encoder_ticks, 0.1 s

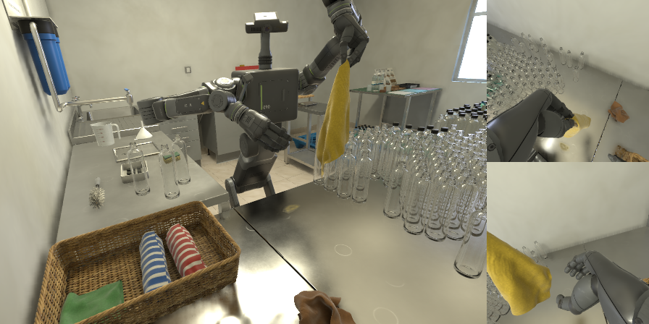R joints 64 77 -59 121 75 -37 83, 474 -214 372, 19 80 -57, 97 -25 -2, 46, tips 15 17 124, 21 77 125, 4 78 125, -13 78 122, -28 80 109. L joints 131 5 -97 61 104 -95 124, 517 -38 572, 15 -51 -85, -51 -77 37, 0, tips 15 -44 124, 21 -53 126, 3 -47 125, -12 -47 122, -28 -49 109. Torso joints 363. Base. Camera 1111 -641 604, -84 38 -38, 43 90 -4
2781,2922,1379,3427,2896,1625,2994,46,15,17,124,21,77,125,4,78,125,-13,78,122,-28,80,109,3538,2100,947,2745,3234,963,3457,0,15,-44,124,21,-53,126,3,-47,125,-12,-47,122,-28,-49,109,363,0,0,2048

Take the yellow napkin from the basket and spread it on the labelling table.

2781,2922,1378,3427,2896,1625,2994,46,15,17,124,21,77,125,4,78,125,-13,78,122,-28,80,109,3538,2100,947,2745,3234,963,3457,0,19,-73,108,19,-31,117,5,-40,121,-12,-47,122,-27,-49,109,363,0,0,2048
